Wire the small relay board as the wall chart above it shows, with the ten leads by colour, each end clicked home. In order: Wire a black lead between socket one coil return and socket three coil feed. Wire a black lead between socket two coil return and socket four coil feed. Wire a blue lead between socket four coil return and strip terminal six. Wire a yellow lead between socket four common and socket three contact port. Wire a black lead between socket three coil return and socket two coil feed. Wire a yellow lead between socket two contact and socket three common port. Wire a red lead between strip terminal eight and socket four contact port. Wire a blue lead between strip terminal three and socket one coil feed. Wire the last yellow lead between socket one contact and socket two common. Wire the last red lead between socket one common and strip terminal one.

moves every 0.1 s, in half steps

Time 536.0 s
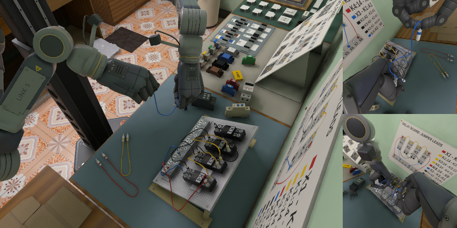C554 R483614349528595513592477469000t518538606i519550608m507545563r490543556l478542551e395614306 L503640364473596505477489597000t517462606i519450608m507456564r490458557l478459552e513606463

R521552478483500488500e462536518 L548474502485478476500
R521552478485500488500 L547480500485478476500
R520550480485498488500 L547486500485478477500
R520552480483498488500 L544496497485478477500
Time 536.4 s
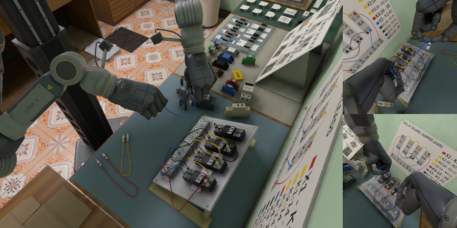C554 R488626344536593502590466473000t518538606i519550608m507545563r490543556l478542551e387622310 L514635363491599491460505592000t517462606i519450608m507456564r489458557l478459552e512606468

R520552480483498488500 L540506495485480477500
R520552480485498488500 L539518493485480477500t501495498
R521552478485498488500e473526522 L535528491484478475500
R519552477483498488500e477524523 L532538488484478475500
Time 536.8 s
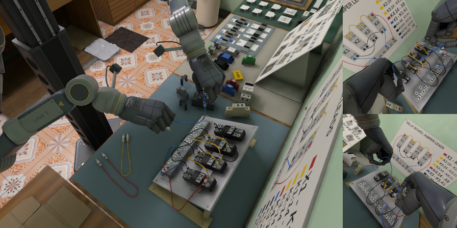C554 R493637339544589492587455479000t518538606i519550608m507545563r490543556l478542551e380629316 L524639361511597479449523583000t517462606i519450608m507456564r489458557l478459552e508613471

R518550479483500488500e480526527 L530542487485478477500t501494497i501506496
R518544481488500491500e487522525 L527540489488482481500t502495498i501505497
R517538483 L520536490491486484500
R512530485499500497500 L516532491493492489500
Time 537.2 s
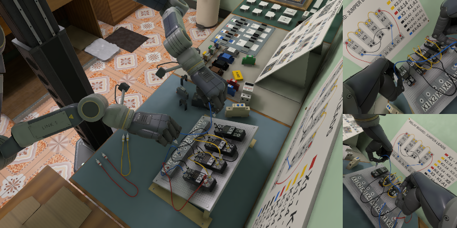C554 R498647334549586485584449484000t518538606i519550608m507545563r490543556l478542551e377633321 L531648358527592473443538573000t517462606i519450608m507456564r489458557l478459552e500625469

R508522490 L513534492498496495500e488516493
R505512493 L510526495e498504495
hold
hold
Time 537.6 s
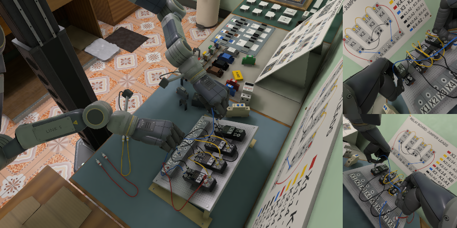C554 R499650332550585484584448484000t518538606i519550608m507545563r490543556l478542551e377634322 L533653357530592473442540571000t517462606i519450608m507456564r489458557l478459552e499627468

L497498501
hold
hold
L503508499
L506514496
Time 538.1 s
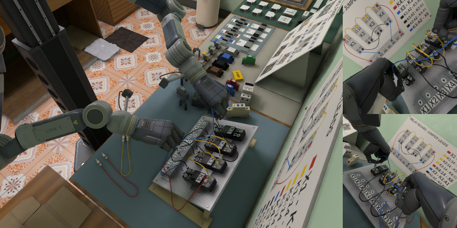C554 R499650332550585484584448484000t518538606i519550608m507545563r490543556l478542551e377634322 L533654357530591473442540571000t517462606i519450608m507456564r489458557l478459552e498627468

L503514497
L501508498
L502506501
L502508501
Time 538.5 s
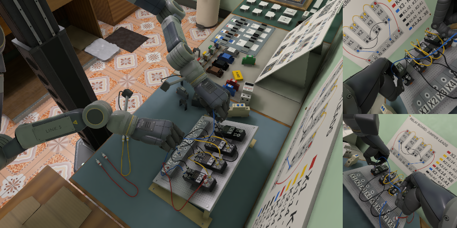C554 R499650332550585484584448484000t518538606i519550608m507545563r490543556l478542551e377634322 L534656356530591472442540571000t517462606i519450608m507456564r489458557l478459552e498628467

Lt501494497i501506496
L502506501t502493497r500499499
Lt502492496i502507495m500499499
R500500500 Lt501491496i500508495
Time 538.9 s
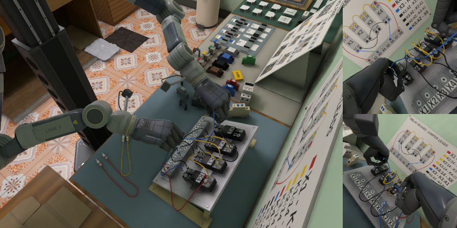C554 R499650332550585484584448484000t518538606i519550608m507545563r490543556l478542551e377634322 L534656356530591472442540571000t517462606i520450607m507455563r490457556l478459552e498628467

Lt502489494i501511493
L504506501t503484491i503515490
L506508502t503483490i503515489
L506512502
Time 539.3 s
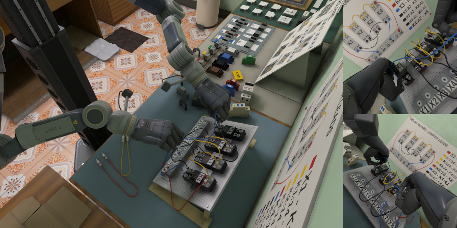C554 R499650332550585484584448484000t518538606i519550608m507545563r490543556l478542551e377634322 L535656356530591472442540571000t517461605i520451607m507455563r490457556l478459551e498628467

L506516500
L506520500t503484491l500499499
L507522498
L509522499
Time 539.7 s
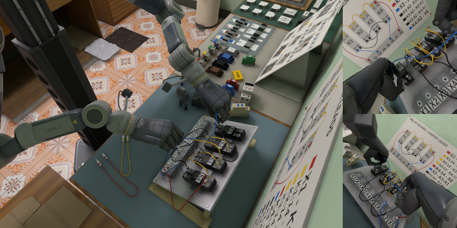C554 R499650332550585484584448484000t518538606i519550608m507545563r490543556l478542551e377634322 L535657356530591472443541571000t517461605i520451606m507455563r490457556l478458551e498628467

L509520499
L507520498
L503520497
L502522501
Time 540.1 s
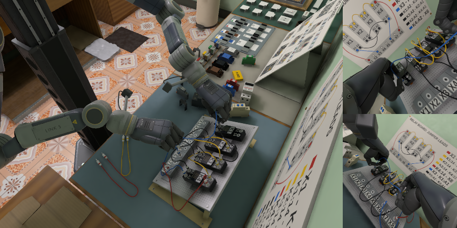C554 R499650332550585484584448484000t518538606i519550608m507545563r490543556l478542551e377634322 L535657356530591472443541571000t517461604i520451606m507455563r490457556l478458551e498628467

L503522503
L503516503
L504512501
L504510499
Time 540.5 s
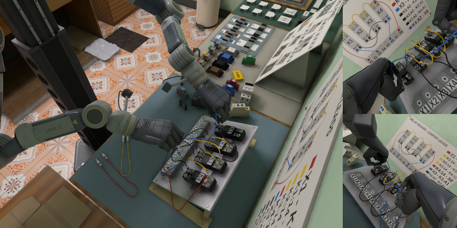C554 R499650332550585484584448484000t518538606i519550608m507545563r490543556l478542551e377634322 L535657356530591472443541571000t517461605i520451606m507455563r490457556l478458551e498628467

hold
hold
hold
L504516499
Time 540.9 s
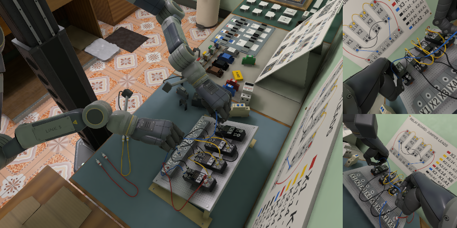C554 R499650332550585484584448484000t518538606i519550608m507545563r490543556l478542551e377634322 L535657356530591472443541571000t517461605i520451606m507455563r490457556l478458551e498628467

L504522499
L506526500
L509530499
L511534498e497504497
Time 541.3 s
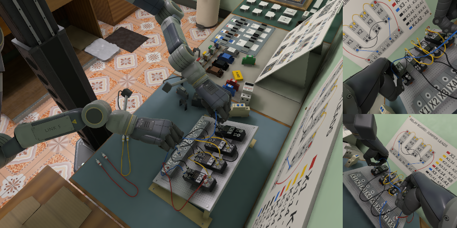C554 R499650333550585484584448484000t518538606i519550608m507545563r490543556l478542551e377634322 L535657356530591471443541571000t517461604i520451605m507455563r490457556l478458551e497629467

L512538496e497506497
L514542497i503514492e493508495
L513538498e493508495
L515538499e495506496
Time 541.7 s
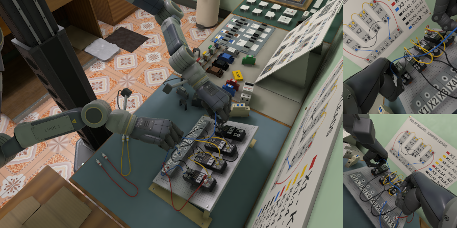C554 R499650333550585484584447484000t518538606i519550608m507545563r490543556l478542551e377634322 L535658355530591471443542571000t517461603i520451604m507455563r490457556l478458551e497629467

L516538497e498506495
L514538497e496506494
L512538496504498501500
L511538498
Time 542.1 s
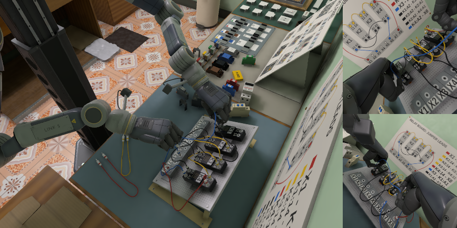C554 R499650333550585484584447484000t518538606i519550608m507545563r490543556l478542551e377634322 L535658355530591471443542571000t517461603i520451604m507455563r490457556l478458551e497629467

L511538500
L508532501
L506522500
L504514499
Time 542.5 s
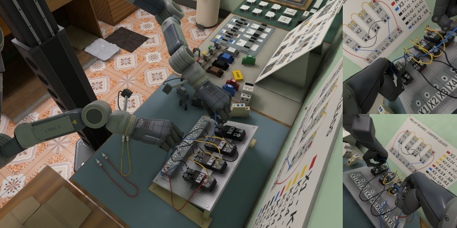C554 R499650332550585484584448484000t518538606i519550608m507545563r490543556l478542551e377634322 L535658355530591471443541571000t517461604i520451605m507455563r490457556l478458551e497629467

L504508501
L504508501
Li503514491
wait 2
L499500502
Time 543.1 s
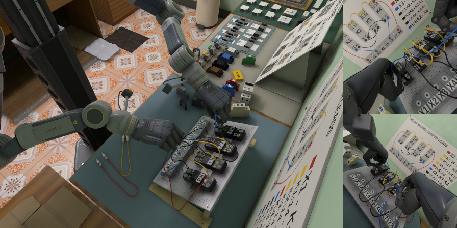C554 R499650332550585484584448484000t518538606i519550608m507545563r490543556l478542551e377634322 L535658355530591472443541571000t517461604i520451606m507455563r490457556l478458551e498628467

L497494501
L497492501t502490494i502508494m500500502r500501502l501501502
Lt501500500i499495499m500502506r500501504l501501503
Lt501508501i498486501m500503508r500502508l501503507
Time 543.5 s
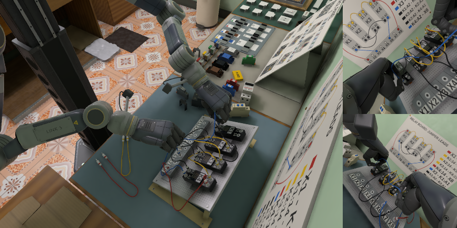C554 R500650332550585484584448484000t518538606i519550608m507545563r490543556l478542551e377634322 L535658355530592473442540571000t517461606i519450607m507455565r490458557l478459552e498628467

Lt501509501i498485501m499501508r500501505l500502504
Lt500509501
Lt500504500i500496500m500499504r500500502l500500502
Lt500501500
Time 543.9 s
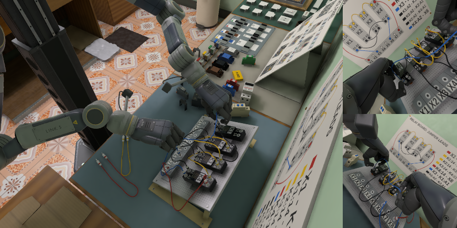C554 R499650332550585484584448484000t518538606i519550608m507545563r490543556l478542551e377634322 L535657356530591472442540571010t517471607i518436608m506456573r490459563l478461557e498628467

R499496504 L499498504m500500502r500500502
R500484523499504504500 L505486515r500500502l501500502
R504470548498510506500 L511472529
R517472576497514508500e577518523 L511464540499504504500i499500500r500501501e517468540
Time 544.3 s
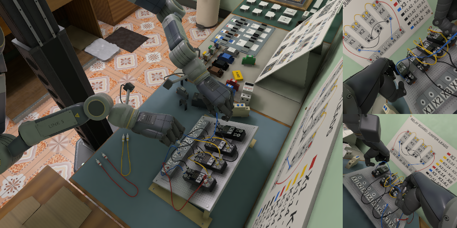C554 R500647337548586482584450481000t518538606i519550608m507545563r490543556l478542551e382636323 L536654358530591472442540571009t518470607i518436607m506456574r490459565l479461559e498627470

R529486591498516510500e600512530 L508464548497512508500r500501501
R540516583498518510500e602508535 L509470558497520514500
R544540561497518509500e590502535 L508476567498524518500
R533542533497512508500e558498523 L507490556496522516500e526400569
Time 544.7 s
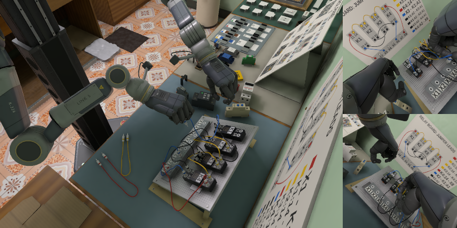C554 R508650353538589476585456471000t518538606i519550608m507545563r490543556l478542551e402638330 L538648370518593468448537577009t518470607i518436608m506456574r490460566l479461560e503613485

R517530511499506504500 L508506541497518514500
R510524497500504500500 L511514534498514512500
R508524496500504500500 L514512533498512512500e523406513
R507522498 L514514531498510510500e515432505
